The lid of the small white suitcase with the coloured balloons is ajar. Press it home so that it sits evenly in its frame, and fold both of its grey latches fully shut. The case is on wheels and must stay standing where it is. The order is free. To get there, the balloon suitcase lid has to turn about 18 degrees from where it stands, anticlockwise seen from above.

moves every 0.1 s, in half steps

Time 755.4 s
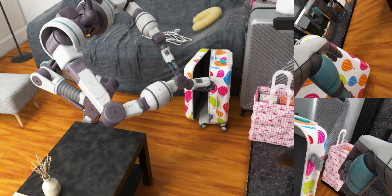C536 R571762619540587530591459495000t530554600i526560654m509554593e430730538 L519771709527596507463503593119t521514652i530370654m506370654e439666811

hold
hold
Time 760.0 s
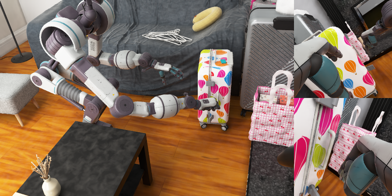C536 R582810625536589529592462501000t530554600i526560654m509554593e439737563 L517778683544588484417547530119t521514652i530370654m506370654e370750752

R512552497
R506530498498500500500
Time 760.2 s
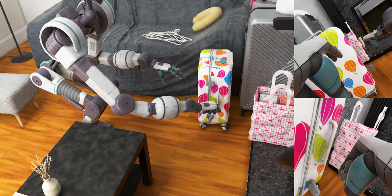C536 R583816625536589528592462502000t530554600i526560654m509554593e440738568 L516778684544588484417547530119t521514652i530370654m506370654e369750753

hold
R500500500
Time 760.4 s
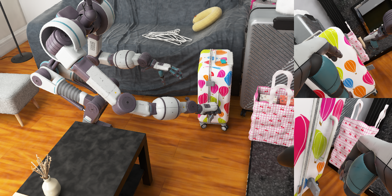C536 R583817625536589528592462502000t530554600i526560654m509554593e441737569 L517778684544588484417547530119t521514652i530370654m506370654e369750753

hold
hold
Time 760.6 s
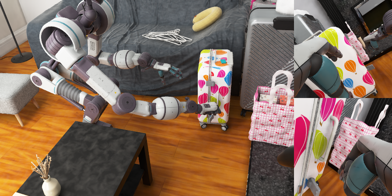C536 R583817625536589527592462502000t530554600i526560654m509554593e441737569 L517778684544588484417547530119t521514652i530370654m506370654e369750753

R500506500e496512504 L500506500
R500522500e487540515 L500520500e500516502
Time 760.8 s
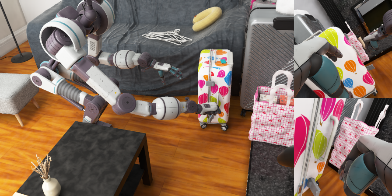C536 R583817625536589527592462502000t530554600i526560654m509554593e441738569 L517779684544588484417547530119t521514652i530370654m506370654e369750753

R498540502e479570523 L500536500e500530502
R500544500e475582525 L500542500e500538502
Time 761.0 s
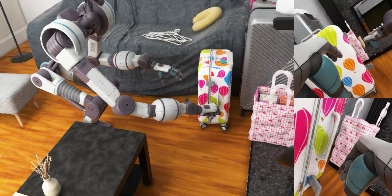C536 R583821625536589528593462502000t530554600i526560654m509554593e439744571 L516782684544588484417547530119t521514652i530370654m506370654e369752753

R502528498e475572525 L500530500e500532500
R504506498e479544527 L500510500e500516500
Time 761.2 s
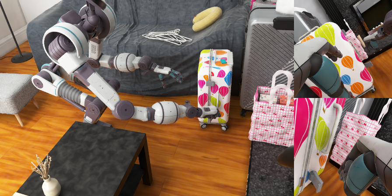C536 R583825625535589528593463502000t530554600i526560654m509554593e437752573 L516786684544588484417547530119t521514652i530370654m506370654e369756753

Re487518523 Le500504500
hold
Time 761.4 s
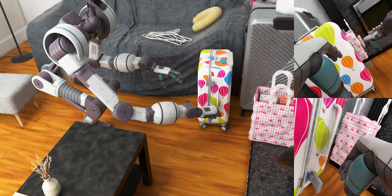C536 R583824625536589528592462502000t530554600i526560654m509554593e436754576 L517786684544588484417547530119t521514652i530370654m506370654e369757753

hold
R500502500
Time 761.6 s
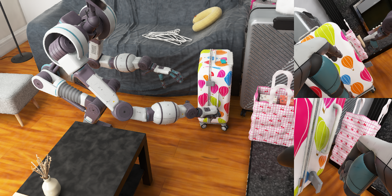C536 R583825625536589528592462502000t530554600i526560654m509554593e435754576 L517786684544588484417547530119t521514652i530370654m506370654e369757753

hold
R500506502
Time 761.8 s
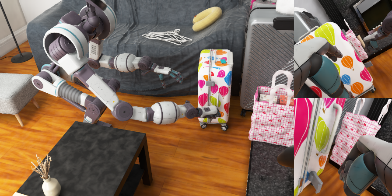C536 R583825625536589527592462502000t530554600i526560654m509554593e435754576 L516786684544588484417547530119t521514652i530370654m506370654e369757753

R502522508
R505542516
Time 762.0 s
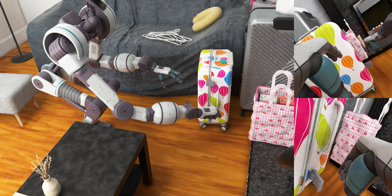C536 R584827626536589528592462502000t530554600i526560654m509554593e436754577 L516786684544588484417547530119t521514652i530370654m506370654e369757753

R507560526500502500500
R504564530
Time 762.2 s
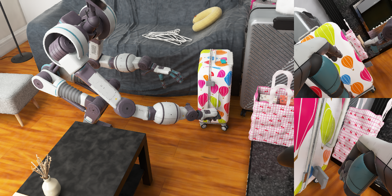C536 R584834629536589528593462502000t530554600i526560654m509554593e439753581 L516786684544588484417547530119t521514652i530370654m506370654e369757753

R498550534
R487530527e504500528
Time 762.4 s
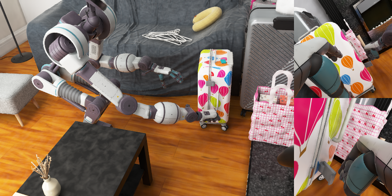C536 R584838632536589527593462501000t530554600i526560654m509554593e441752587 L517786684544588484417547530119t521514652i530370654m506370654e369757753

R475512521e476516505
R467504514e460528492 L500500500
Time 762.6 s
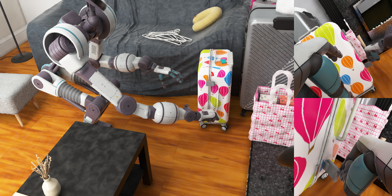C536 R581839634536589527593462502000t530554600i526560654m509554593e440753588 L516786684544588484417547530119t521514652i530370654m506370654e369756753

R465502514e457530490
R471500516e465522492
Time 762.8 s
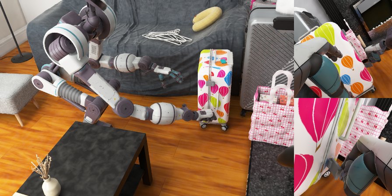C536 R578839635536589527593462501000t530554600i526560654m509554593e435756587 L517786684544588484417547530119t521514652i530370654m506370654e369757753

R473500518e472518494
R477500521e478514497
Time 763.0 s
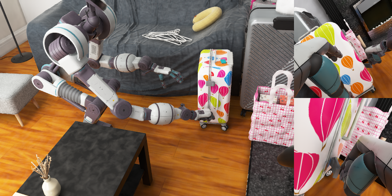C536 R575839637536589527593462501000t530554600i526560654m509554593e432758586 L517786684544588484417547530119t521514652i530370654m506370654e369757753

R481500523e482510503
R487500523e488506507
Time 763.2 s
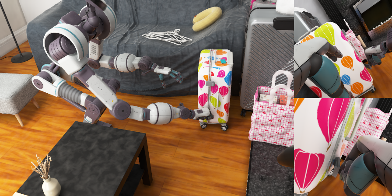C536 R574839639536589527593462501000t530554600i526560654m509554593e431759586 L517786684544588484417547530119t521514652i530370654m506370654e369757753

R489500521e492504506
R495500516e496502504
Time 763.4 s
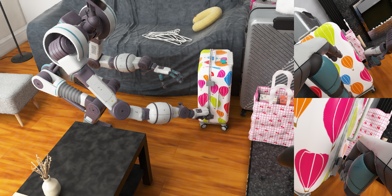C536 R572839641536589527593462501000t530554600i526560654m509554593e430760587 L517786684544588484417547530119t521514652i530370654m506370654e369757753

R497500512e500500502
R502500498502502500500e502500500
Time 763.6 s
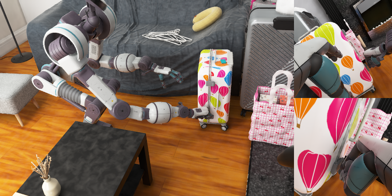C536 R572839642536589527593462501000t530554600i526560654m509554593e430760588 L517786684544588484417547530119t521514652i530370654m506370654e369757753

R507496482500508500500e498500498
R514494461500514500500e496502498
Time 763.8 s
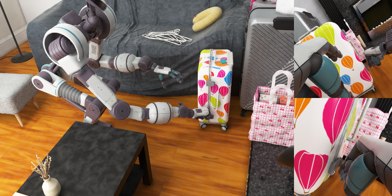C536 R573839640537589526593462498000t530554600i526560654m509554593e429760587 L517786684544588484417547530119t521514652i530370654m506370654e369757753

R523490441500522500500e496502500
R532484424500528500500e502500500
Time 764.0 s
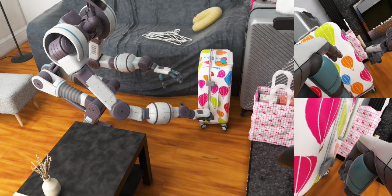C536 R576838633539589523592462490000t530554600i526560654m509554593e429760587 L517786684544588484417547530119t521514652i530370654m506370654e369757753

R541472418500534500500e512492495
R548460421498536500500e525482487
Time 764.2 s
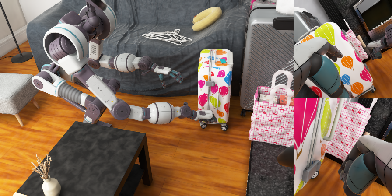C536 R580835624541589519590462480000t530554600i526560654m509554593e430759586 L517786684544588484417547530119t521514652i530370654m506370654e369757753

R552456427498534500500e537474482
R545460439498530500500e535474486
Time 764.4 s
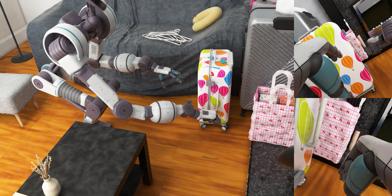C536 R586830617543589514588462470000t530554600i526560654m509554593e434757584 L516786684544588484417547530119t521514652i530370654m506370654e369757753

R535470452498524500500e531476486
R521480473498514500500e522484491
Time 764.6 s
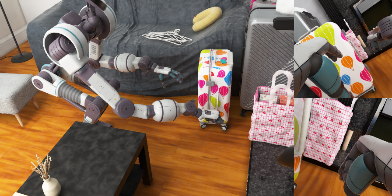C536 R589827613544589510585462463000t530554600i526560654m509554593e437754583 L516786684544588484417547530119t521514652i530370654m506370654e369757753

R509492487498506500500e512492493
Re502498500
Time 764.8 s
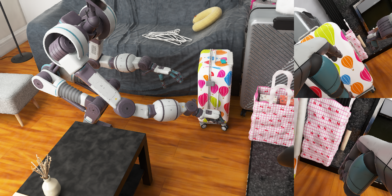C536 R589827612544589510585462462000t530554600i526560654m509554593e438753582 L517786684544588484417547530119t521514652i530370654m506370654e369757753

R500500498
hold
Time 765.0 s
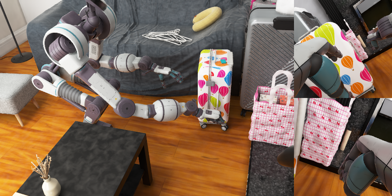C536 R589827612544589509585462462000t530554600i526560654m509554593e438753582 L517786684544588484417547530119t521514652i530370654m506370654e369757753

hold
hold
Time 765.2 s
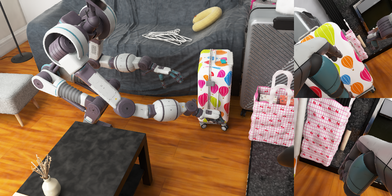C536 R589827612544589509585462462000t530554600i526560654m509554593e438753582 L517786684544588484417547530119t521514652i530370654m506370654e369757753

hold
hold
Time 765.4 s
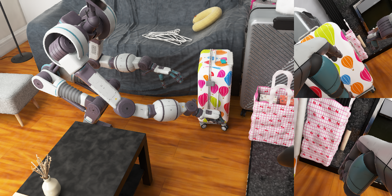C536 R589827612544589509585462462000t530554600i526560654m509554593e438753582 L517786684544588484417547530119t521514652i530370654m506370654e369757753

hold
hold
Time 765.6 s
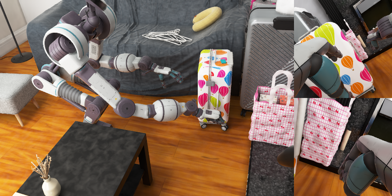C536 R589827612544589509585462462000t530554600i526560654m509554593e438753582 L517786684544588484417547530119t521514652i530370654m506370654e369757753

done
